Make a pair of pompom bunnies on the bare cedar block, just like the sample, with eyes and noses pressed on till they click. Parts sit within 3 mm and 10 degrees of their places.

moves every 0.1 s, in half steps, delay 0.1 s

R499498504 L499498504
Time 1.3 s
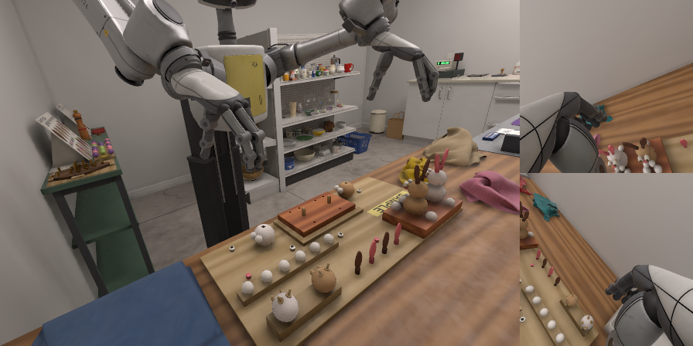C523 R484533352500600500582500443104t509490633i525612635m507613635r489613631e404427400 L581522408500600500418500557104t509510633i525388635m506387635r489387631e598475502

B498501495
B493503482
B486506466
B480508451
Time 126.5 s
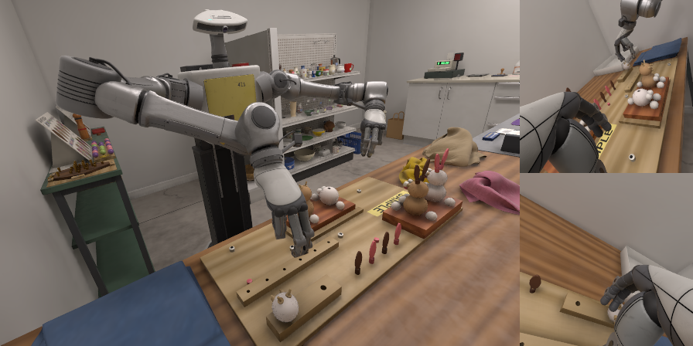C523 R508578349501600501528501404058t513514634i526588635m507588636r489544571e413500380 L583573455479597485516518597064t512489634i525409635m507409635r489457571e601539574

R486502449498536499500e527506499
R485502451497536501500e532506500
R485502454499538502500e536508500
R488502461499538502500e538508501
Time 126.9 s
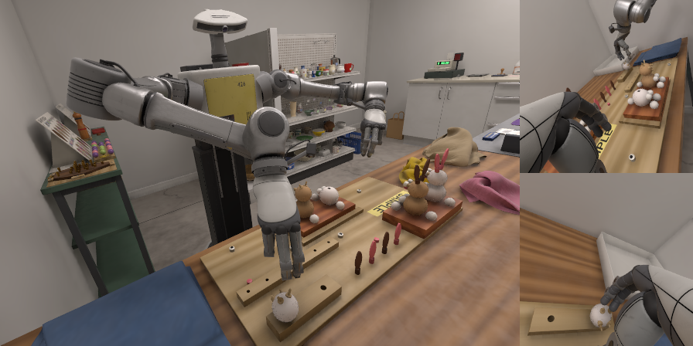C523 R505579336501600501497501400058t513514634i526588635m507588636r489544571e420502380 L583573455479597485516518597064t512489634i525409635m507409635r489457571e601539574

R490502464497536501500
R490506469497536501500
R491510474499536502500
R492510480499536502500
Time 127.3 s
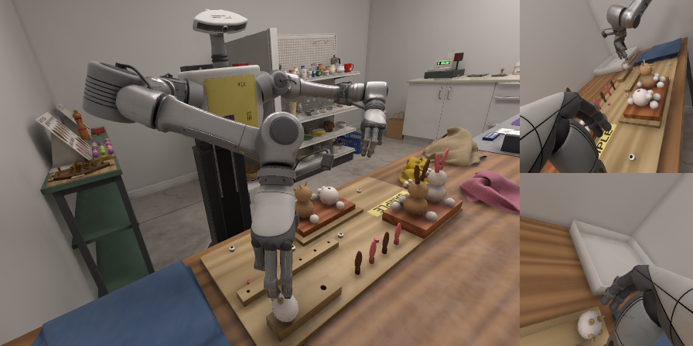C523 R503580330500600500473501404058t513514634i526588635m507588636r489544571e425504380 L583573455479597485516518597064t512489634i525409635m507409635r489457571e601539574

R494512484500534500500
R495512489500528500500
R494508494497520501500
R497504498497512501500
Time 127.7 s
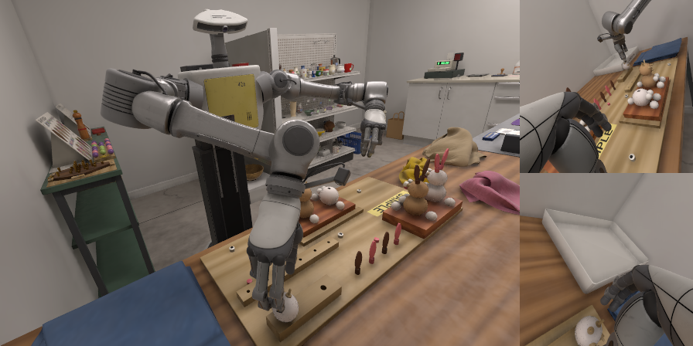C523 R502583327500600501452501412058t513514634i526588635m507588636r489544571e432507381 L583573455479597485516518597064t512489634i525409635m507409635r489457571e601539574

hold
hold
hold
R497506501
R497516501
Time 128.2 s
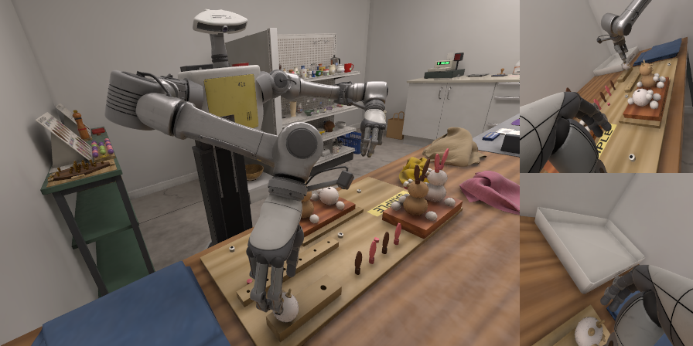C523 R502583326500600500449500414058t513514634i526588635m507588636r489544571e434508381 L583573455479597485516518597064t512489634i525409635m507409635r489457571e601539574

R497528501
R497536501e515516503
R497536501e513518502
R497528501t500502500i499498500m500498500
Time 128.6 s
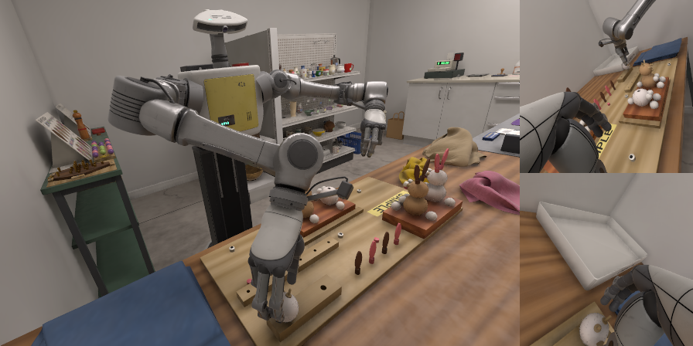C523 R502590326500600500449500414058t513514634i526588635m507588636r489544571e436512381 L583573455479597485516518597064t512489634i525409635m507409635r489457571e601539574

R496518502501500498500t501505500i499495500m500495500
R496510502i500495500m500494500
R497502501500500500500t501505500i500495500m500494500
Rt501504500i500495500m500494500
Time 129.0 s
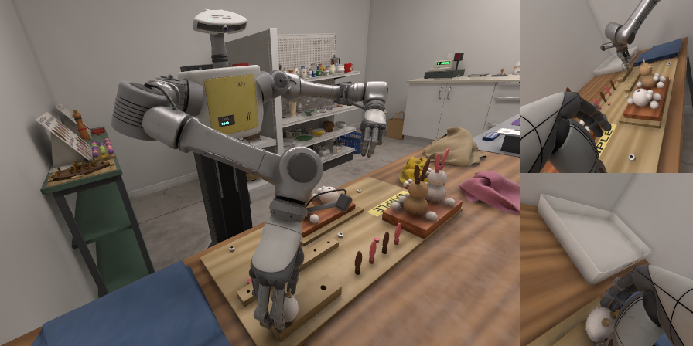C523 R502594326500600500449500414049t513518634i526583635m507582636r489544571e436514381 L583573455479597485516518597064t512489634i525409635m507409635r489457571e601539574

Rt501504500i500495500m500494500
Rt501504500i500495500m500494500
Rt500499500i500495500m500500499
Rt500502500i500499500m500498499
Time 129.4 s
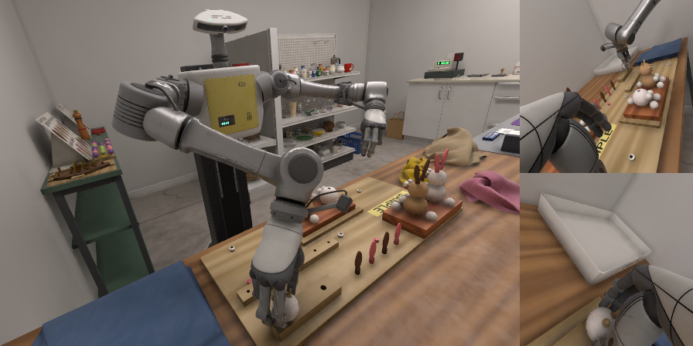C523 R502594326500600500449500414041t514521634i526578636m507577636r489544571e436514381 L583573455479597485516518597064t512489634i525409635m507409635r489457571e601539574

R497492501t501507499i500499500m500496499r500500499
R497486501t501510498i500498499m500495499r500500497
R497476501t501507499m500496499r500500497
R498470503t501507499i499496499m500495499r500500497
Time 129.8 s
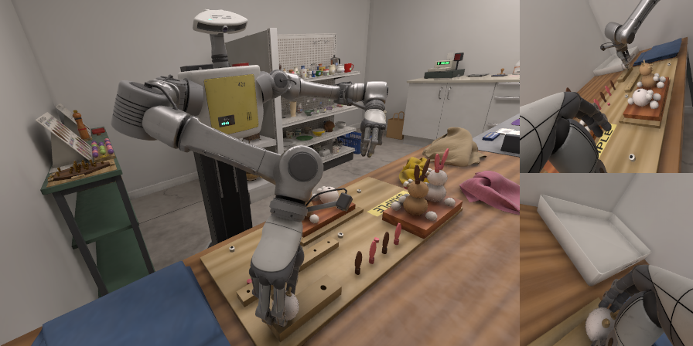C523 R502593326500600500449500414040t514521634i526577636m507577636r489544570e435513381 L583573455479597485516518597064t512489634i525409635m507409635r489457571e601539574

R506466509t501507499r500500497
R517466518t501508499r500500497
R536470536t501508499r500500497
R553476554500498500500t501508499r500501498e541488511
